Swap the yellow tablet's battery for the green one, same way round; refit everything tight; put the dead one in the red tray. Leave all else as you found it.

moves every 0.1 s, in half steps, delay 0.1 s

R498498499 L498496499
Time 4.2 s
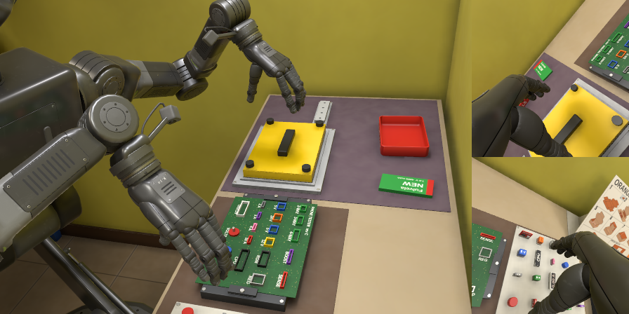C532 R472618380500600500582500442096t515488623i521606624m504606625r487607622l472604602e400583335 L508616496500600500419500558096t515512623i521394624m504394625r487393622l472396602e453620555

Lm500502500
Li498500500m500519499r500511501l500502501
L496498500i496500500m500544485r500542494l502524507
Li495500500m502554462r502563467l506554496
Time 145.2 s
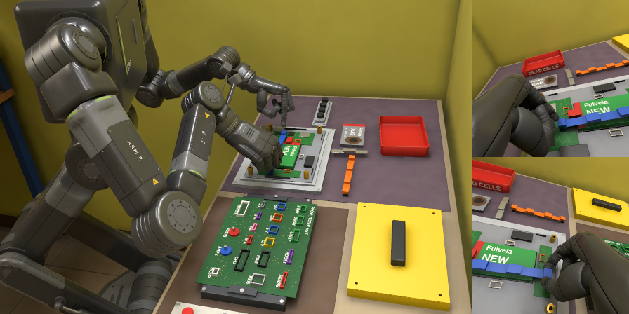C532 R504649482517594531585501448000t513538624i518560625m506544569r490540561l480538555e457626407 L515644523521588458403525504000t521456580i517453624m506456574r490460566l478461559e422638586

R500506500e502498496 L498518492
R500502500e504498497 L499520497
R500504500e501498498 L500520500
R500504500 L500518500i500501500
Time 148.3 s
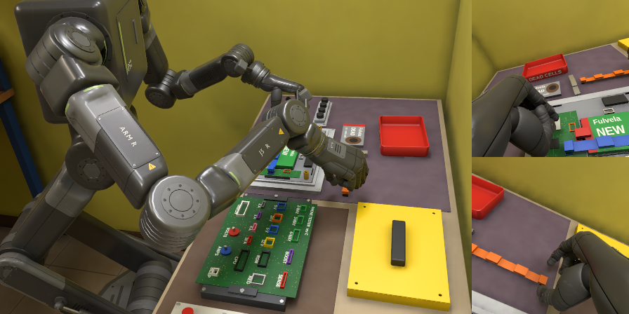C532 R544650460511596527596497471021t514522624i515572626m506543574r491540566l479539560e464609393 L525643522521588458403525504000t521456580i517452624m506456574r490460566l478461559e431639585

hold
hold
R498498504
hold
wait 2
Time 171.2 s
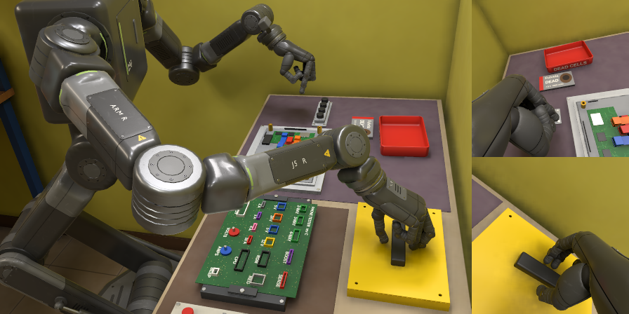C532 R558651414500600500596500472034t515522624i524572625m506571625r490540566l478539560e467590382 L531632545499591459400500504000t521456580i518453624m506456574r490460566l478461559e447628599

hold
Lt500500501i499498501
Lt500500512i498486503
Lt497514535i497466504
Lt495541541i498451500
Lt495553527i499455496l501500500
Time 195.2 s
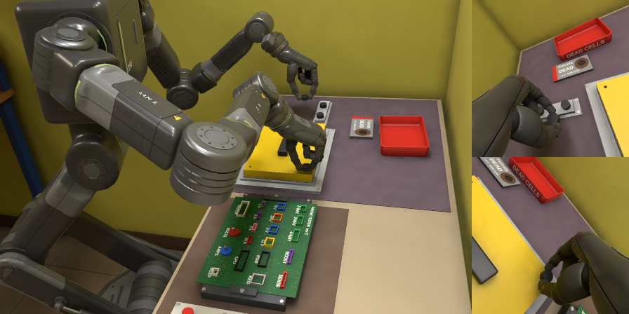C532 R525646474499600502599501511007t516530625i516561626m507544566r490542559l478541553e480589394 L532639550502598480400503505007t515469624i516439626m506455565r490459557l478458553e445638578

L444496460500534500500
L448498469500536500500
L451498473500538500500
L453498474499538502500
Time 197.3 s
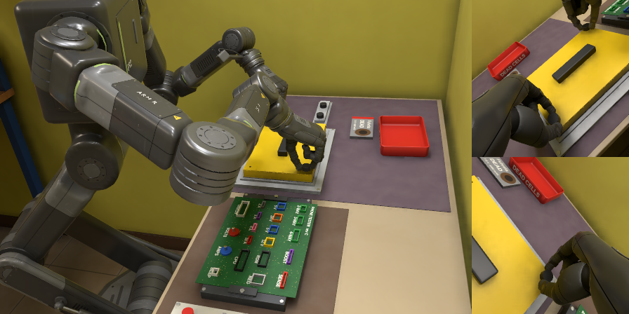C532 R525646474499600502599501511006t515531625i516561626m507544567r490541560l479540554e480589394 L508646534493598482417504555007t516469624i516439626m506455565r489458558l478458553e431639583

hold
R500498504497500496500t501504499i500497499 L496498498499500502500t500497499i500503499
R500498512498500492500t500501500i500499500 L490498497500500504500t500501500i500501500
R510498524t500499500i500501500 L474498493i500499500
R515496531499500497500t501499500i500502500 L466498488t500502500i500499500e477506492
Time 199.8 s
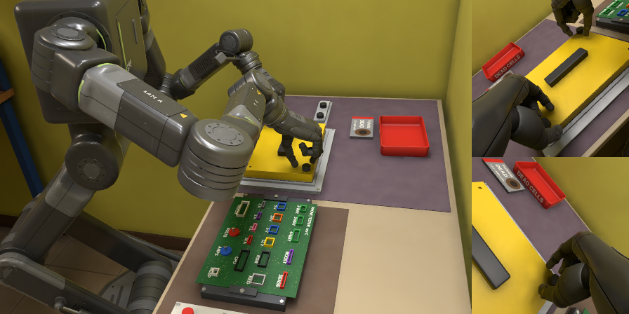C532 R522646479503600500599497511013t514526625i516566625m506544574r490540566l479539560e482590397 L507646530491598482417503555013t515472624i515433625m507456574r490460566l479461559e432640580

R535500441e479476463 L510498565t497499500e491492529
R558502470e505484496 L472496551t490494499
R542498535i499496499e532504541 L443498496
R507498570i499499500e541516559 L448498453
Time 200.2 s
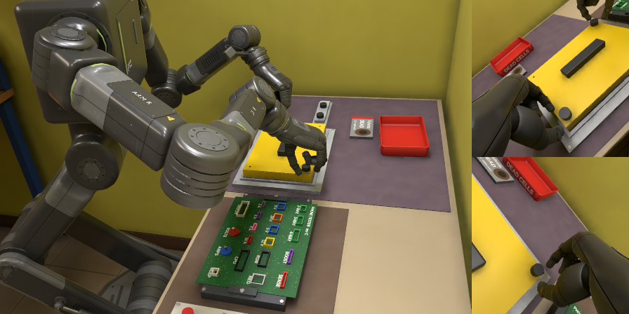C532 R526646470502600501599497511013t516527624i516567625m506544574r490540566l479539560e478587391 L510646539491598482417503555013t515473625i515434625m507456574r490460566l479461559e432639584

R464498558e523516540 L487498436
R442496523t514507500 L529500452i501508499
R458498465 L555498503i500502500
R492500432t501501500 L549500548t501500500
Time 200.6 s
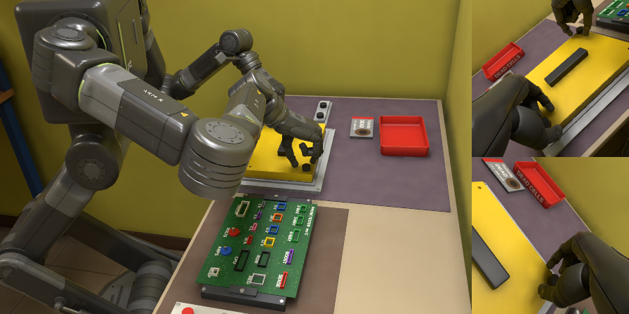C532 R522646479503600500599497511014t515526625i515567625m506544574r490540566l479539560e482590397 L507646530491598482417503555013t514472624i515434625m507456574r490460566l479461559e432641579

R535502441t499500500 L510498565t498500500
R555504471i499492498 L472496551t490494499
R542498535t499500500e533498539 L443500496t497497500
R507496570i500499500e543508558 L448500453
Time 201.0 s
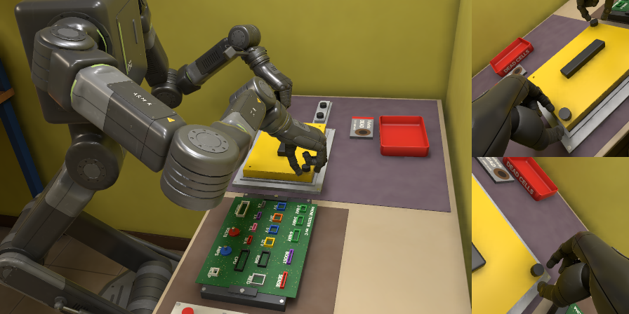C532 R526646470502600501599497511013t516528624i515567625m506544574r490540566l479539560e478588391 L510646539491598482417503555013t515473624i515434625m507456574r490460566l479461559e432639584

R465496559e526512540 L487498436t501500500
R443496521t511507500 L529500452
R459500462 L555498503
R493500430t501501500 L549498548e531490515
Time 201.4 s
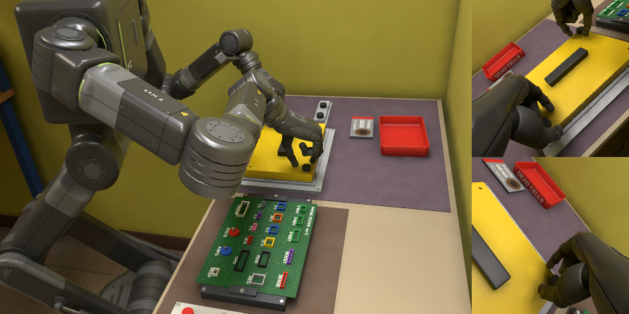C532 R522646479503600500599497511014t515526624i515566625m506544574r490540566l479539560e482590398 L507646530491598482417503555013t515472625i515434626m507456574r490460566l479461559e432640579

R532500442t499500500 L510498565
R553502474 L472496551t491494499
R542498537e533500539 L442500498
R509496571e542510560 L448500453t500499500
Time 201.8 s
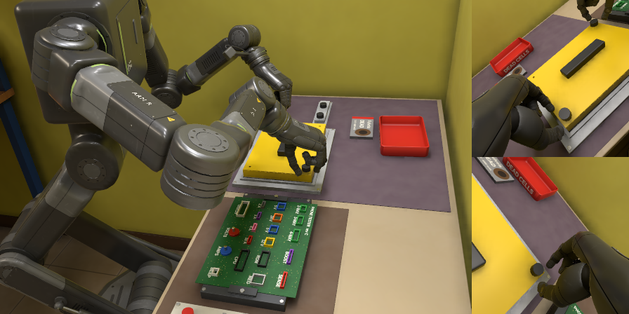C532 R526646470502600501599497511013t515527624i515567626m506544574r490540566l479539560e478588391 L510646539491598482417503555014t515474625i515434626m507456574r490460566l479461559e432639584

R465496559t503501500e524514539 L488500434
R440496522t513506500e499512506 L528500449i502509499
R457500462t506505500e471498461 L555498503i500502500
R493498430t501501500e458484440 L551498549
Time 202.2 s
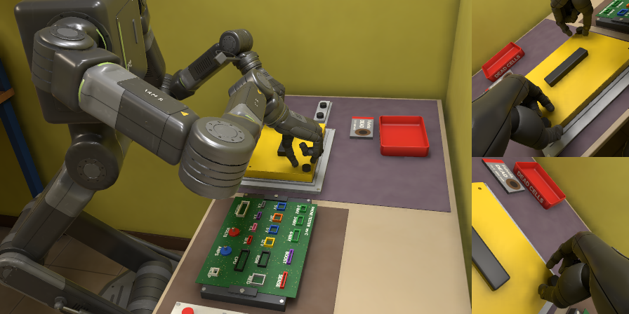C532 R522646479502600500599497511014t515526624i515566626m506544574r490540566l479539560e483589398 L507646530491598482417503555013t515473625i515434626m507456574r490460566l479461559e432641579

R535500441t499500500e476482461 L510498565
R556502474e502488496 L472496551t490494499
R542498537e532502541 L443500496
R507498570 L448500453t499499500
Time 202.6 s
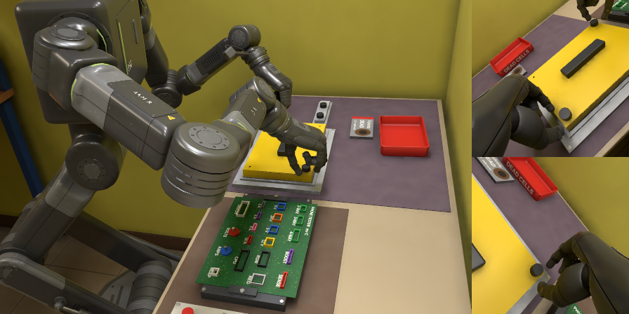C532 R526646470502600501599498511013t515527624i515567626m506544574r490540566l479539560e478587391 L510646539491598482417503555013t515473625i515434626m507456574r490460566l479461559e432639584

R464498558 L487500436t501500500
R439496524t514506501 L529500452i502508498
R458498465 L557496504
R493500430t501502500e459480441 L549498548
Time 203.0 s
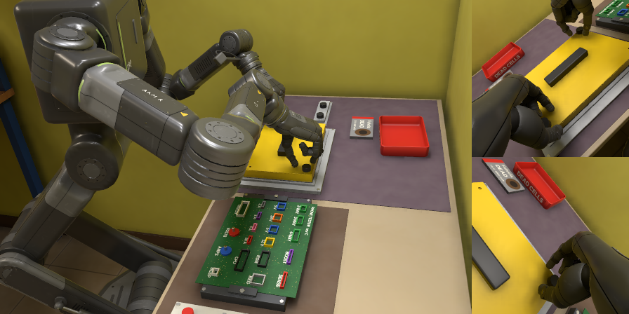C532 R522645479503600500599497511014t515526625i515566626m506544574r490540566l479539560e482590397 L507646530491598482417503555012t515472625i515434626m507456574r490460566l479461559e432640579

R535502441t499500500e478476461 L510498565i499499501
R555508471 L471496553t490495499
R542500537 L443500496t496497499e449506502
R507496570 L448498453t499499500e464512474
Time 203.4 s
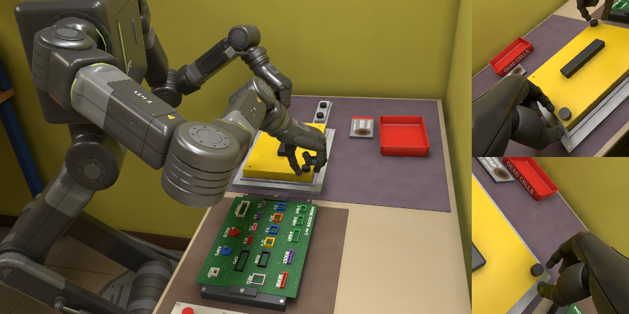C532 R526646470502600501599497511013t516527625i515567626m506544574r490540566l479539560e478587391 L509646539491598482417503555014t515473625i515433626m507456574r490460566l479461559e432639584

R464496558 L488498434e507512458
R440496522t513508500 L528500449t501500500i502509498e542506466
R458498463 L555498503i501503499e551496494
R495500431t501501500 L549500548
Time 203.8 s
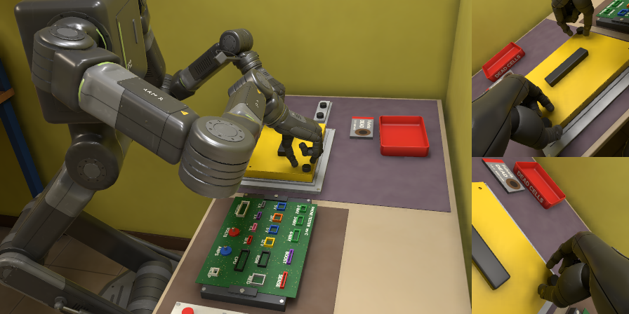C532 R522646479503600500599497511014t515526625i515566626m506544574r490540566l479539560e483589397 L507646530491598482417503555013t514472625i515434626m507456574r490460566l479461559e432641578

R535500441t499500500 L510498565i499499500
R559504464i498495499 L474496556t490499500
R542500535i499496499e532500538 L446500498t491496499i500499500
R508498568i500499500e543510558 L450500454t497499499
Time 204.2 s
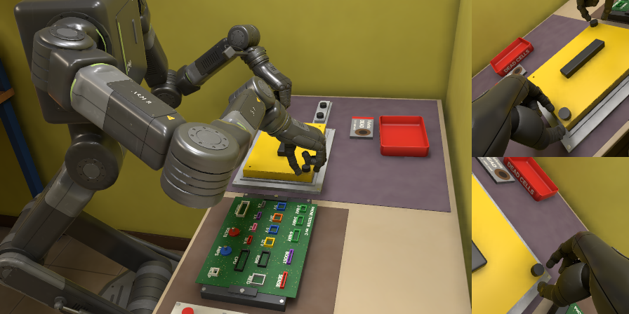C532 R526646470503600501599497511013t515528625i516567626m506544574r490540566l479539560e478587391 L509645539491598482417503555014t517474625i515434625m507456574r490460566l479461559e432639584

R465496556i499500500e524514539 L488500434t499499500
R439496524t515505501e499512506 L526500448i501508499
R456496471t515506500 L554496505
R493500434t503501500 L550498550i500501500
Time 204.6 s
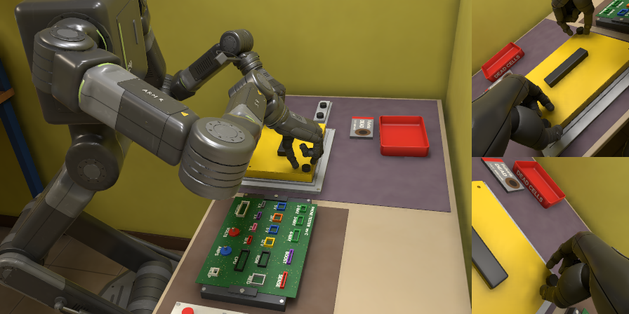C532 R522646478503600500599497511014t513526625i515566625m506544574r490540566l479539560e483589397 L507646530491598482417503555013t515473624i515433625m507456574r490460566l479461559e432641578

R535500441t499500500 L509498567
R558506466 L472498555t489499500e459496530
R542502535 L447502501t488497499e448508503
R507498570 L452500455t497499499e465512476
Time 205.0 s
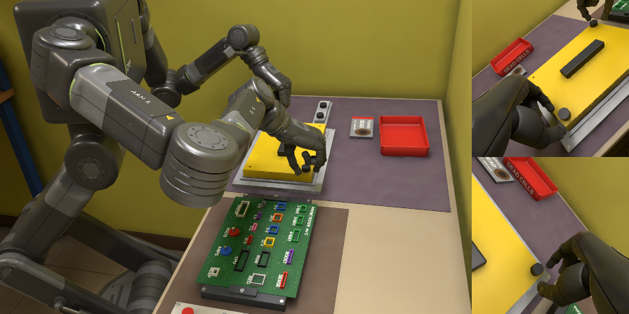C532 R526646470503600501599497511013t516528624i515567626m506544574r490540566l479539560e478587391 L509645539491598482417503555014t518474625i515434625m507456574r490460566l479461559e432639583

R464496558 L487498436e509512464
R438496525t514504501 L524500447i501508499
R455498470t513506500e475494466 L554498502i500502500
R487500433t503502500e459478441 L555498546
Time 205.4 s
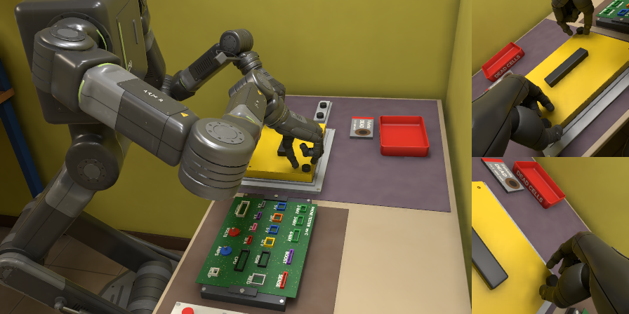C532 R522646478503600500599497511014t513526625i515567626m506544574r490540566l479539560e482590397 L507646530491598482417503555013t515472624i515433625m507456574r490460566l479461559e432641578

R504498438t499500500 L536498550t498500500
R509502450i497496499
R503510470i497494499 Lt483494500
Ri499496499 L504500497t495498500
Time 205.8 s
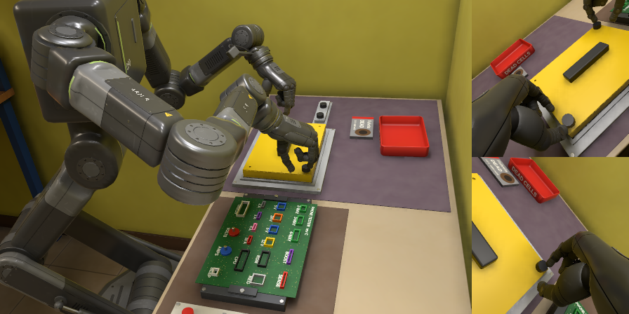C532 R520645470503600501599497512013t515528625i516568626m506544574r490540566l479539560e477586389 L514645537491598482417503555015t518475624i515434626m507456574r490460566l479461559e437639581

Ri499499500 Lt499499500
Lt502500500
Ri500501500
R500496504 L498500504
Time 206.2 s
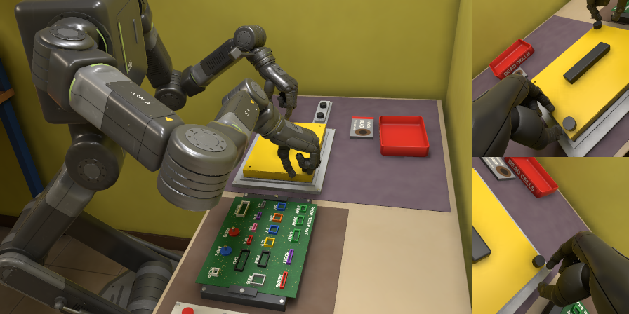C532 R521646469502600501599497511012t515527625i515566626m506544574r490540566l479539560e477586389 L514646536491598482417503555012t514472624i515434626m507456574r490460566l479461559e437639581

L498500504
hold
hold
R499488502t500498500i500502500 L497488501t500502500i500499500
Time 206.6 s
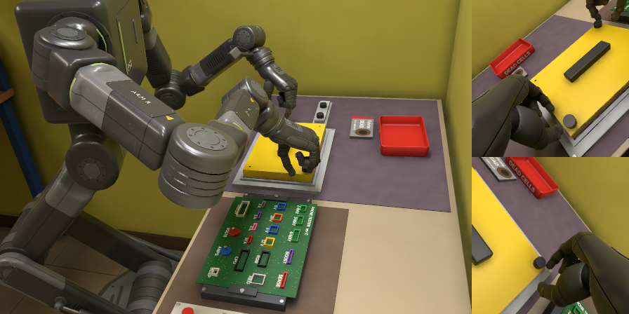C532 R521646469502600500599497511013t515527625i515566625m506544575r490540566l479539560e477586389 L514646537491598482417503555012t515472624i515434626m507456574r490460566l479461559e437639581

R501476507 L497478505t500503500i500498500
R508468527498498499500 L492470518499494497500t500502500
R516470554496496500500 L485470535498486495500
R524478584494494499500e561498579 L475480562498478492500
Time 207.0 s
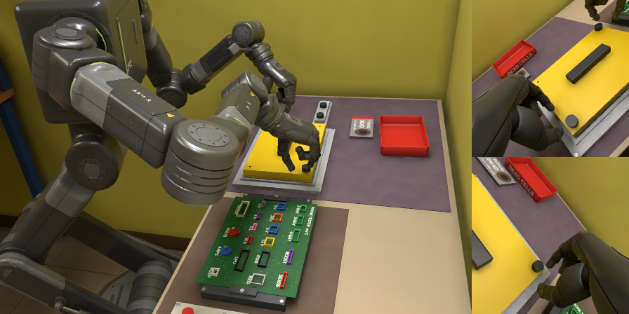C532 R521642471503600500599497511015t515525625i515568625m506544575r490540566l479539560e479585391 L514642539492598482416503554015t515475624i515432626m507456574r490460566l479461559e437639582

R529490605492492498500e566502600 L467492580494472490500
R532496616492492498500e563504614 L461498591495468488500e401502509
R533496619492492498500e552502620 L460498592495466488500e400498500
R533496614492492498500e542500619 L463500587495468488500e406496492
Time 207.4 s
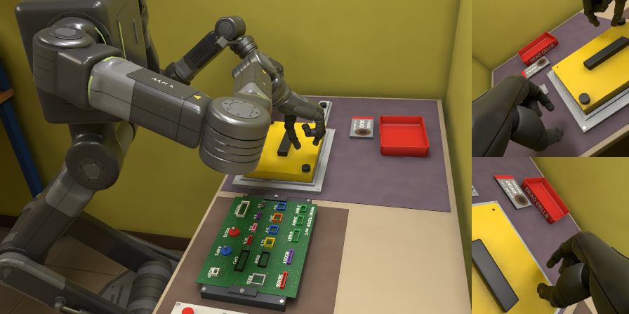C532 R527639491504600495599497517015t515525625i515568625m506544575r490540566l479539560e491586410 L508640553503598478408511537016t515475624i515432626m507456574r490460566l479461559e422639586

R533496614492492498500e532498620 L465500581497470489500e414494487
R533496614492492498500e523496620 L471500564498476492500
R531496613495492497500e512492619 L481498542498484495500
R532502611495488497500e503494614 L491500520499492497500
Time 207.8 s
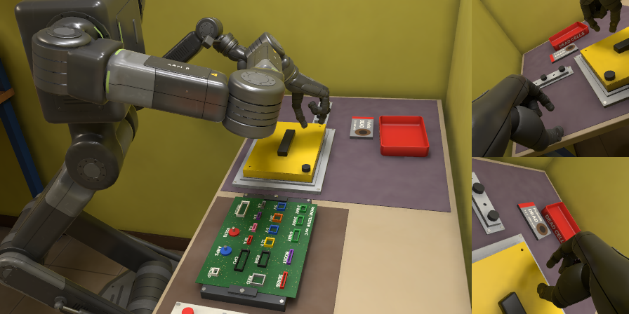C532 R534639515505599489598498522015t515525625i515568625m506544575r490540566l479539560e498585435 L501640570515596477403519517016t515475624i515432626m507456574r490460566l479461559e405638583

R530506608496482498500e496496607
R526514601498476499500e489502594
R524518593501472498500e482504582 L502496496
R516532566501476498500
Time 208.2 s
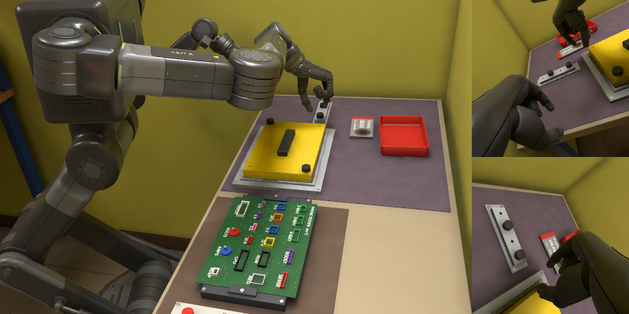C532 R540640537507599486594498533015t515525625i515568625m506544575r490540566l479539560e498584458 L500640573517596477403520514016t515475624i515432626m507456574r490460566l479461559e403638583

R509540537501484498500e481528535
R504544514e482540515
R502536501e485536506
R501524498e490520501
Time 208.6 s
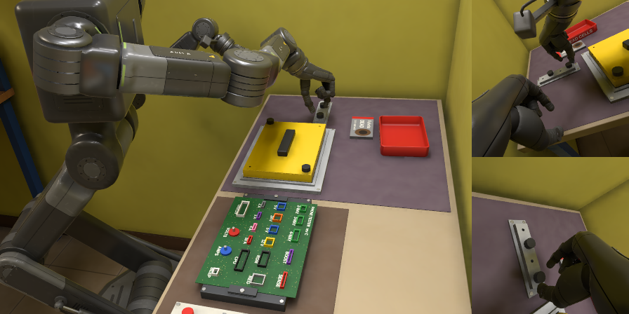C532 R543648547509599487590498544015t515525625i515568625m506544575r490540566l479539560e494589467 L500640573517596477403520514016t515475624i515432626m507456574r490460566l479461559e403638583

R499514497
hold
R499502497
hold
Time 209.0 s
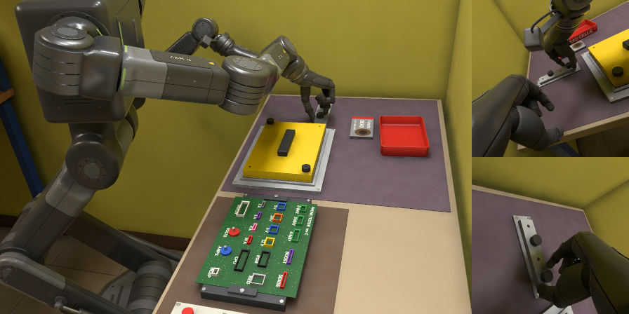C532 R542652547509599487590498544015t515525625i515568625m506544575r490540566l479539560e493592467 L500640573517596477403520514016t515475624i515432626m507456574r490460566l479461559e403638583

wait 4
R500500496 L501498494
R501500494 L502498492
hold
hold
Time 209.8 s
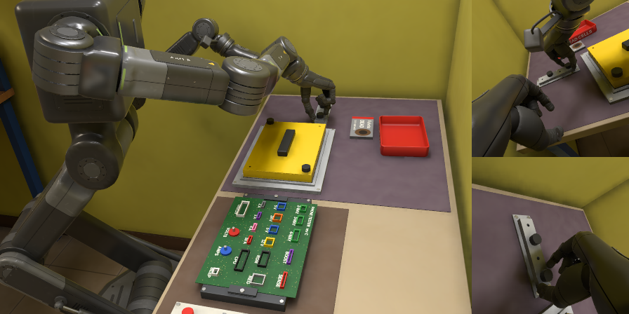C532 R543652547509599487590498544015t515525625i515568625m506544575r490540566l479539560e493592466 L501640572517596477403520514016t515475624i515432626m507456574r490460566l479461559e403638582

hold
Rt500506500i500496500
hold
Rt500506500i500496500
Rt500505500i500495500
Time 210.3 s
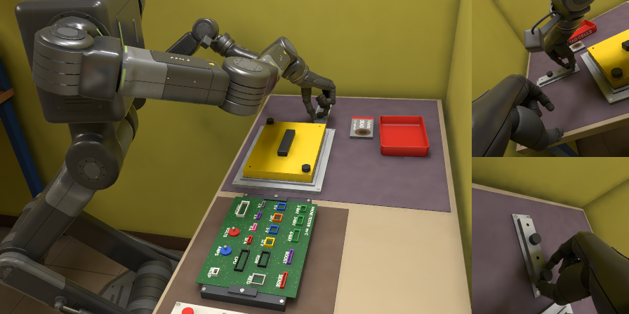C532 R543652547509599487590498544009t515530625i515565625m506544574r490540566l479539560e493592466 L501640572517596477403520514016t515475624i515432626m507456574r490460566l479461559e403638582

Rt500500499
Rt500503499i500498499
Rt501508498i501495498m500500498r500501498l500500499
Rt501510498i501494498m500500497r500500497l500500497
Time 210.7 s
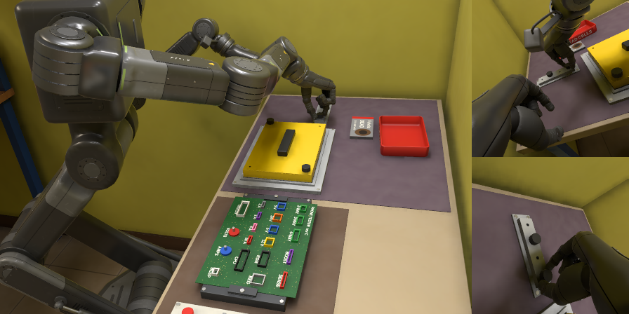C532 R543652547509599487590498544007t515531624i515562625m506544574r490540566l479539559e493592466 L501640572517596477403520514016t515475624i515432626m507456574r490460566l479461559e403638582

Rt501508498m500500497r500500497
R499494497t500507498m500500497r500500497l501500497
R499490497m500500497r500500497
R501484498m500500497r500500497l500501498
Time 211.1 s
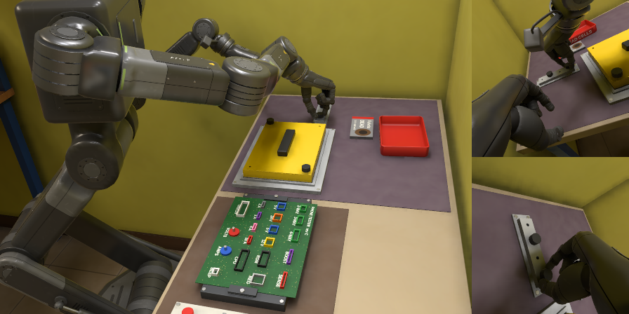C532 R543651547509599487590498544006t515532624i516563625m506544571r490540562l479539556e493592466 L501640572517596477403520514016t515475624i515432626m507456574r490460566l479461559e403638582

R499480497m500500497r500500497l500500498
R498472495
R496462482500504500500m500500497r500501498l500501498
R493454459500514500500
